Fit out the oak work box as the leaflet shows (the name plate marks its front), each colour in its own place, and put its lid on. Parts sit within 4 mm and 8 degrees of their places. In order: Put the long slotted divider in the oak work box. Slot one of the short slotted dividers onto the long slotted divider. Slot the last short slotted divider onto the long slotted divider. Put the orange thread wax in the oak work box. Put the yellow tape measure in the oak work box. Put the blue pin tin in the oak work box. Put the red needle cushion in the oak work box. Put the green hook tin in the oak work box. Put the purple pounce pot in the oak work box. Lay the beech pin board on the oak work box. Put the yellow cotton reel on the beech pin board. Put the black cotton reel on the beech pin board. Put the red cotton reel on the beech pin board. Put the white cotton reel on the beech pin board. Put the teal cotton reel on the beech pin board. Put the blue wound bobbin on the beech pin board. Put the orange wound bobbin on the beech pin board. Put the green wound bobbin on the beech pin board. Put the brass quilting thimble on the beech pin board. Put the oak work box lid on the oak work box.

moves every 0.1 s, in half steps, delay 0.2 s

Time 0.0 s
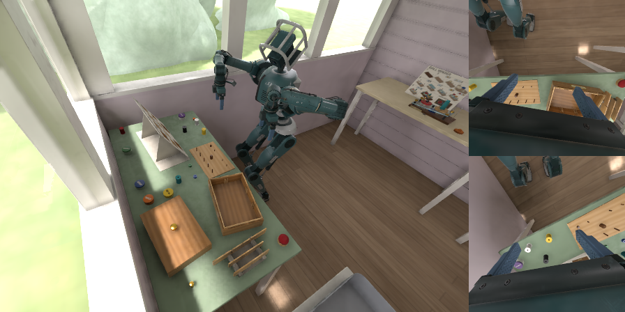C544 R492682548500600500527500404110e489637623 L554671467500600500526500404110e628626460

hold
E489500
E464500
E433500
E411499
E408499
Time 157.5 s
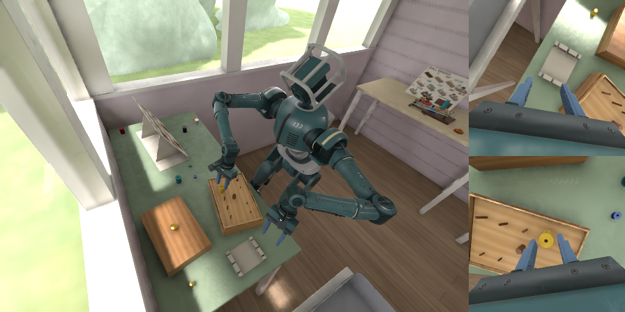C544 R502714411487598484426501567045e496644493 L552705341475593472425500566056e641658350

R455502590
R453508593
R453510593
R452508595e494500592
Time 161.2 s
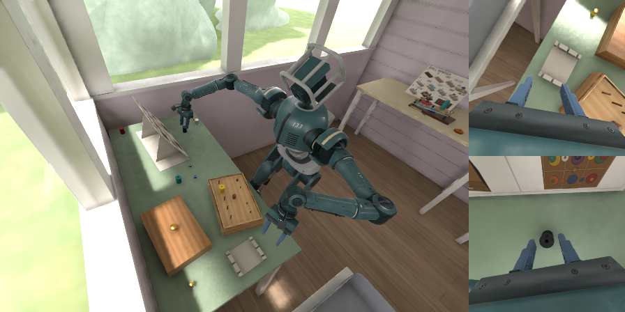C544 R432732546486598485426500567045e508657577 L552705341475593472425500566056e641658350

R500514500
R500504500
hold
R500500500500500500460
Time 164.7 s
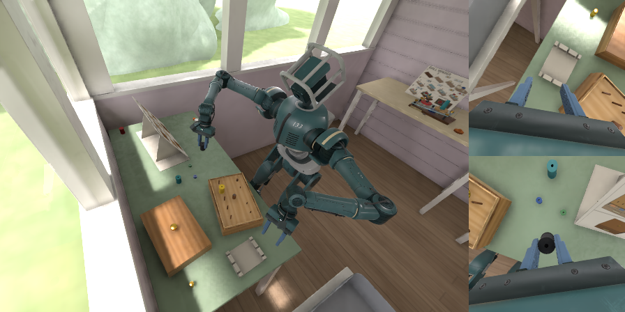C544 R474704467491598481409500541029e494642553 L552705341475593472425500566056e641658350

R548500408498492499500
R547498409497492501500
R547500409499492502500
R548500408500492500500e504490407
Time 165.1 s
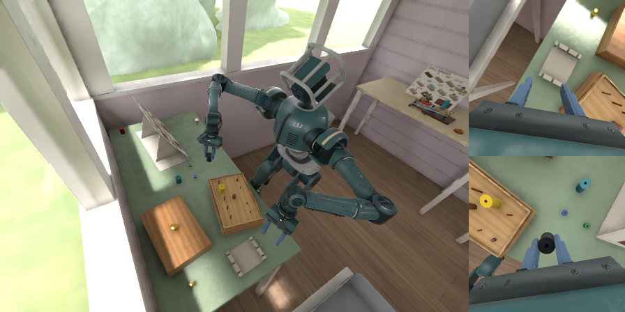C544 R485704446493598481406500535029e490640534 L552705341475593472425500566056e641658350

R548500408500492500500e511490408
R547498409499492502500
R547500409497492501500
R547504409498492499500
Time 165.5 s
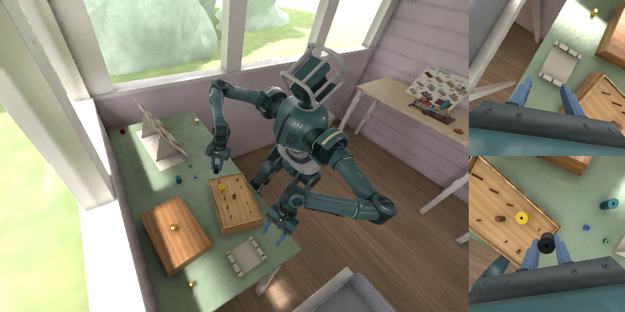C544 R497704423494598480404500529029e492638508 L552705341475593472425500566056e641658350

R542510418500492500500
R536514433499492502500
R523520458497494501500
R510520480
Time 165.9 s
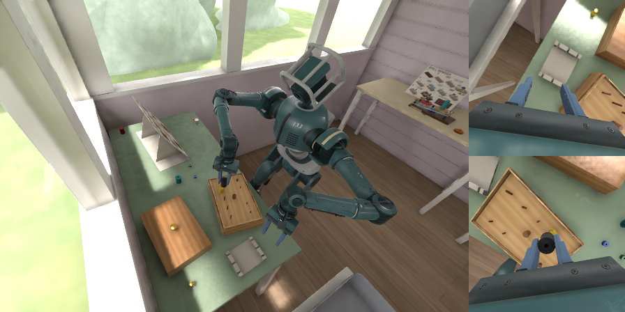C544 R506705406495598480403500524029e496640493 L552705341475593472425500566056e641658350

R501514494500498500500
hold
hold
hold
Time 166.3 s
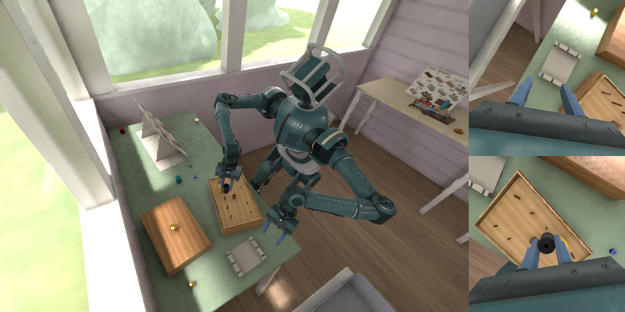C544 R508709402495598479402500521029e499643487 L552705341475593472425500566056e641658350

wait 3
R497506486
R494512475
R494518478
R496522488
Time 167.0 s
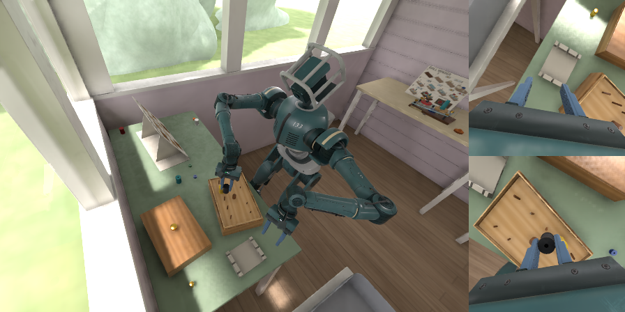C544 R507710400495598480402500521029e500644485 L552705342475593472425500566056e641658350

R496520495
R499520497
R500528500
R500534500
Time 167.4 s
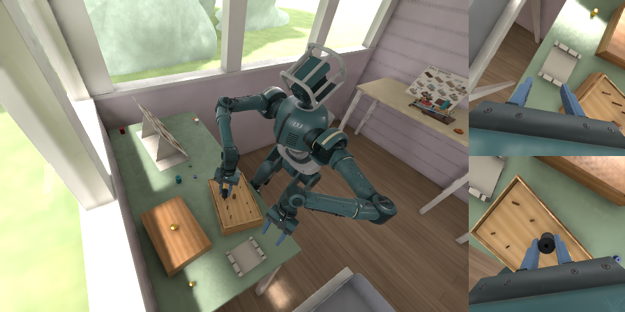C544 R506713398495598479402500521029e500647483 L552705341475593472425500566056e641658350

R500530500
R500520500
R500510500
hold
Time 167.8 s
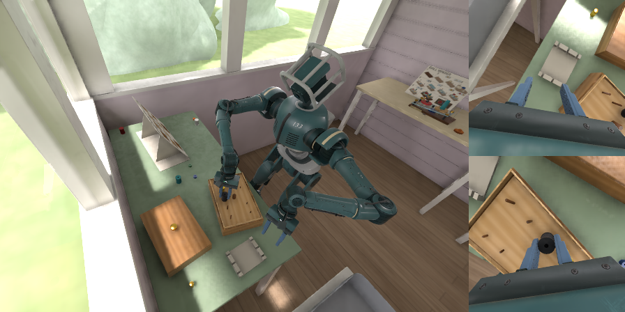C544 R507720398496598479402500521029e500650482 L552705341475593472425500566056e641658350

hold
R500500500501500498510
R500500500501500498507
hold
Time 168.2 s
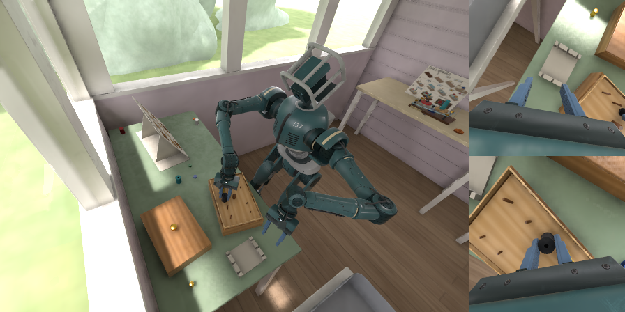C544 R507721398496598479402500521029e500651482 L552705341475593472425500566056e641658350

hold
R500498500
R500482500
R500462500499500502509
R497454505
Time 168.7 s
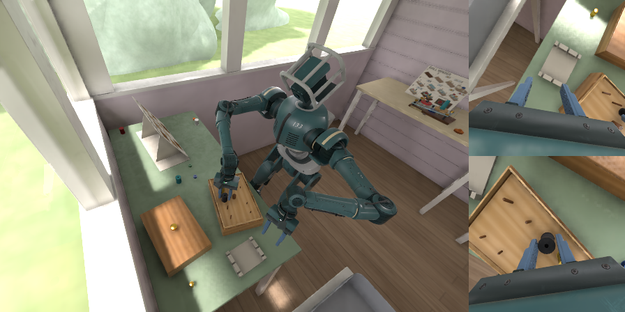C544 R507720398496598480402500521036e500650482 L552705341475593472425500566056e641658350

R489456510498502499500
R467456527497504501500
R447458545497506501500e477470554
R436458557495506501500
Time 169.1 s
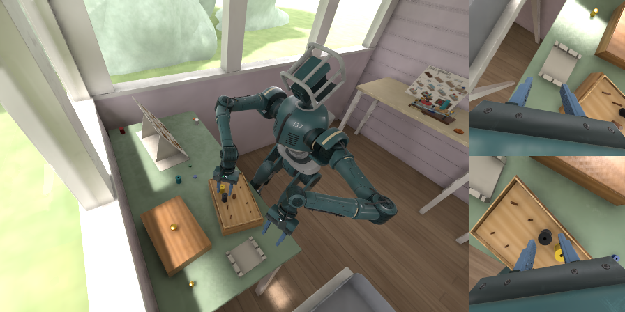C544 R503710401495598478403500523045e498645487 L552705341475593472425500566056e641658350

R431462561496506502500
R427464564497508501500
R427464564497508501500
R427464564496506502500
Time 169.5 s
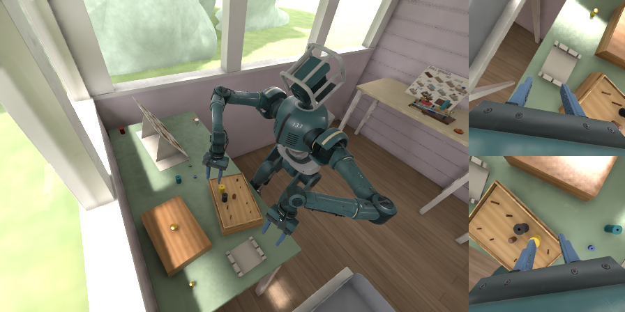C544 R490702412493597476404499527045e494640499 L552705342475593472425500566056e641658350

R427464564495506501500
R429464565495506501500
R429464565497506501500
R428464562497508501500
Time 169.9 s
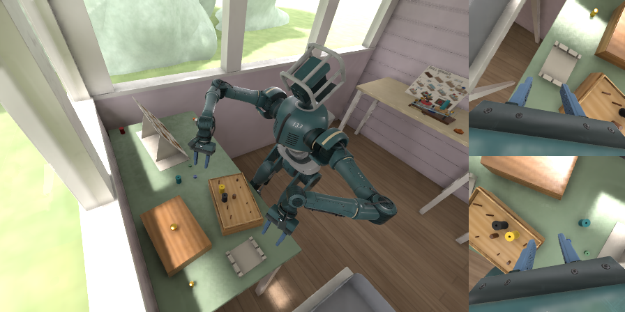C544 R472693428490595472405500532045e490639518 L552705341475593472425500566056e641658350

R426464561496508502500
R427464564496506502500e504492544
R426464565496506502500e504492540
R427464564496508502500e504496533
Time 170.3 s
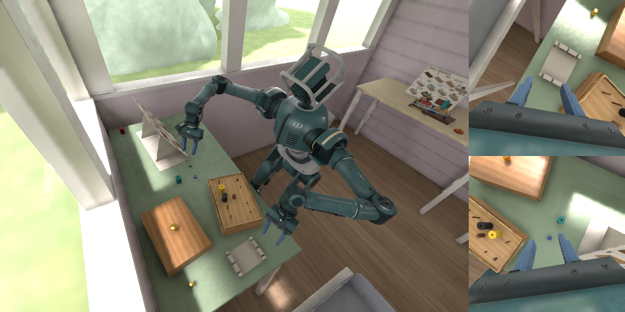C544 R457685440488595470407500537045e490638526 L552705341475593472425500566056e641658350

R427464564496508502500
R427464564496506502500
R427464564495506501500
R427464564495508501500
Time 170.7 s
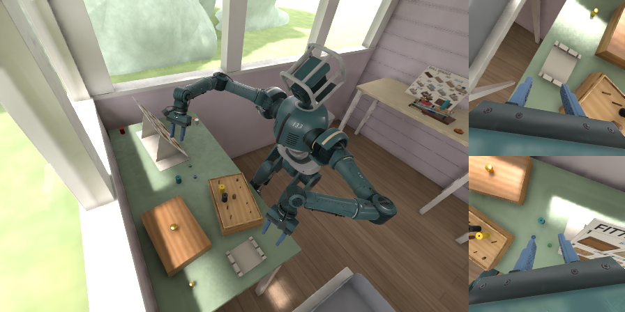C544 R441677455485593468409499542045e491637534 L552705341475593472425500566056e641658350

R430466563496508502500
R437468555496506502500
R445472549496504502500
R458480535499504502500
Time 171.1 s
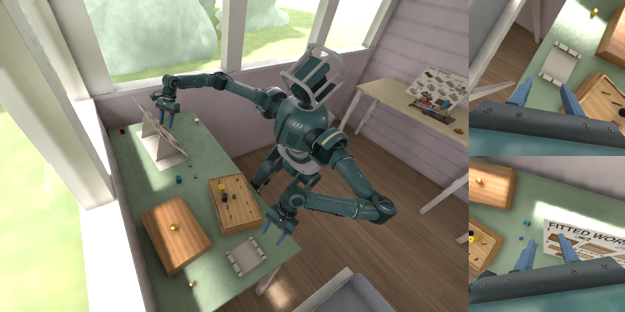C544 R423669470482592465412501547045e491637534 L552705341475593472425500566056e641658350

R473488521
R488494509
hold
hold
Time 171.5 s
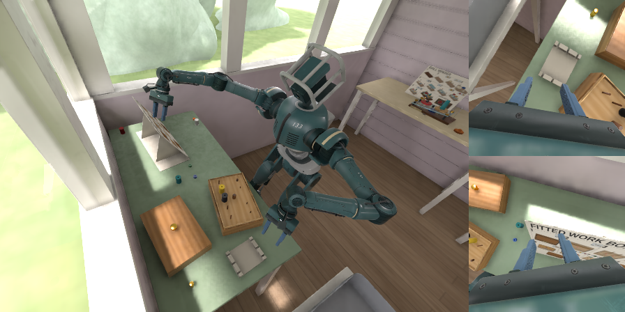C544 R417665476481592464412500548045e491636530 L552705341475593472425500566056e641658350

hold
B500499500
B502497500
B504493500
B505489500
B507486500
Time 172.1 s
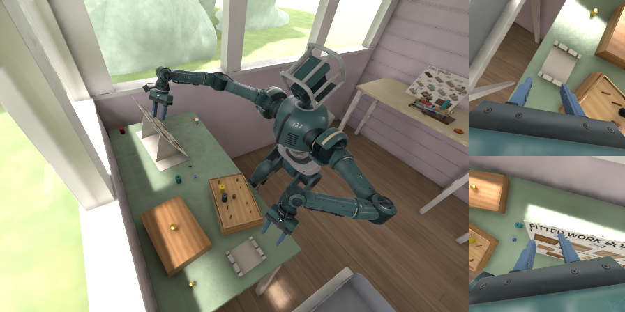C544 R417665476481592465412500548045e490636531 L552705342475593472425500566056e640658351

B508483500
B510479500
B512476499
B513474499
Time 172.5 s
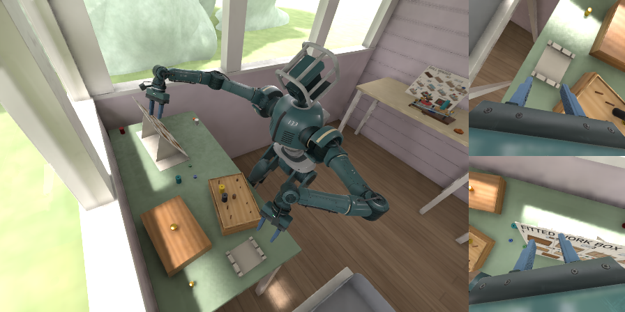C544 R411665480481592465412500548045e485636534 L546705345475593472425500566056e635658354

B514472500
B515469500
B516467500
B517465500
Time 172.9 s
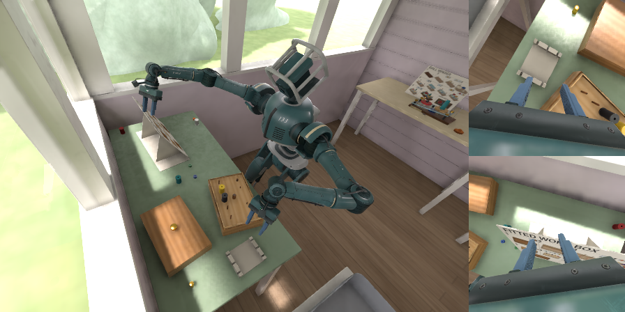C544 R400665487481592465413500548045e474636541 L535705352475593472425500566056e624658361

B518464500
B518464499
B518463499
B518462500
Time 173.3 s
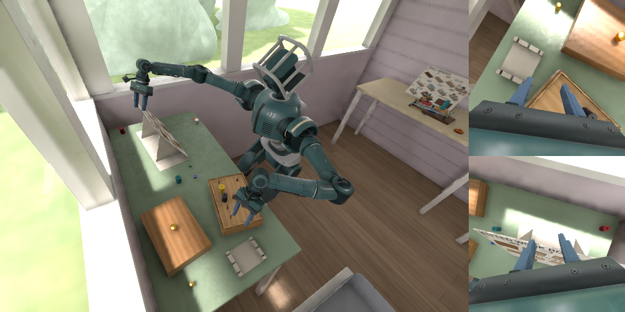C544 R386665496481592465413500548045e460636551 L521705362475593472425500566056e609658371

B519462500
B519462499
B518463499
B517465500
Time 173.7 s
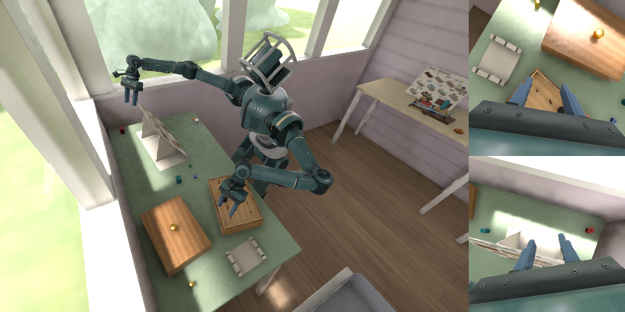C544 R370665507480592465413500549045e444636561 L505705372475593472425500567056e593658381

B517466500
B516468500
B515469500
B514471500
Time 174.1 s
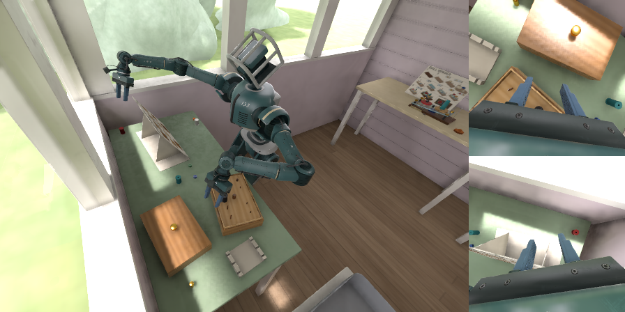C544 R355665517480592465413500549045e429636571 L490705382475593472425500567056e578658390

B513474499
B511477499
B510480500
B508484500
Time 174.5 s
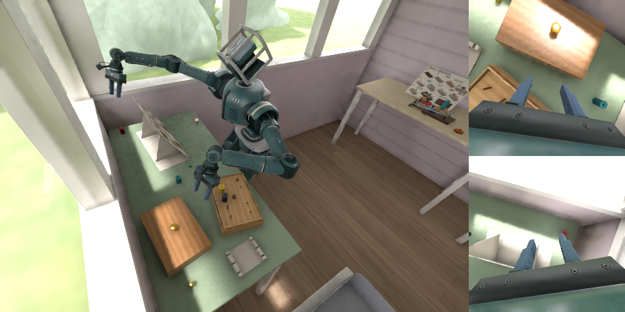C544 R343666525480592465413500549045e417636579 L478705390475593472426500567056e566658398

B506487500
B505490500
B503494500
B502497500
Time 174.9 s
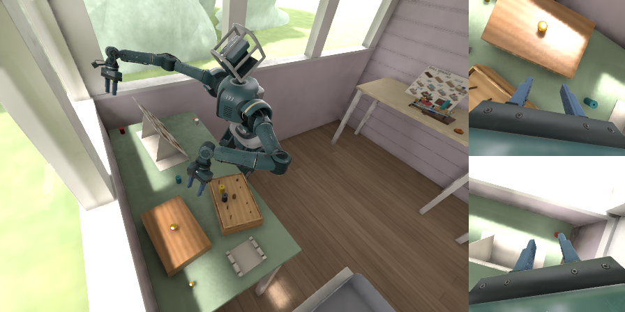C544 R336666530480592465413500549045e410636584 L470705395475593472426500567056e559658403

hold
hold
hold
R499518502
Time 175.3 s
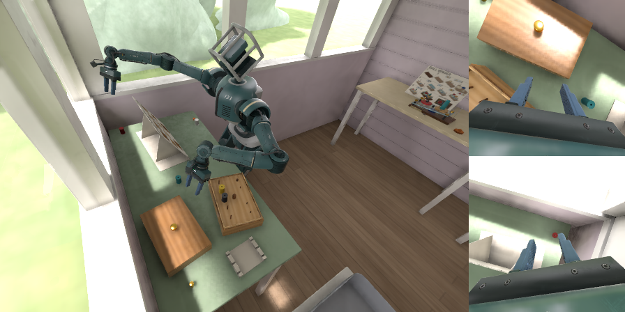C544 R334665531480592465413500549045e408636585 L469705396475593472426500567056e557658404

R497542501501500498500
R495566501
R494582503
R492590505502500501500
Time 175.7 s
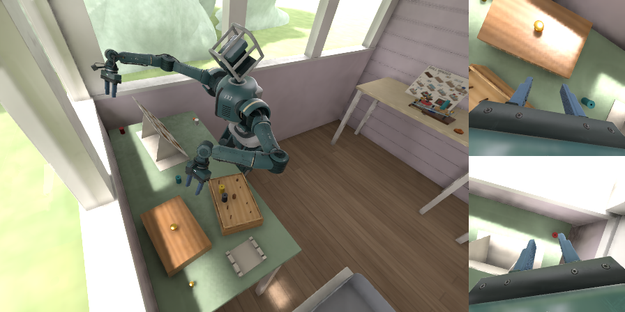C544 R334672531481592465413501549045e408638586 L469705396475593472426500567056e557658404

R492592505
R494592503501500498500
R494592503501500498500
R494592503
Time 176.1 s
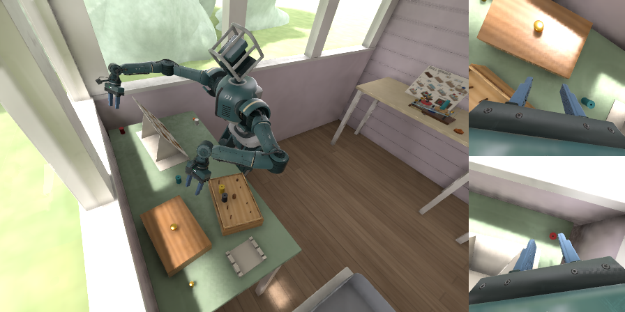C544 R332694532481592466413500549045e406649590 L469705396475593472426500567056e557658404

R492590505502500501500
R492582505
R495574501
R497554501501500498500
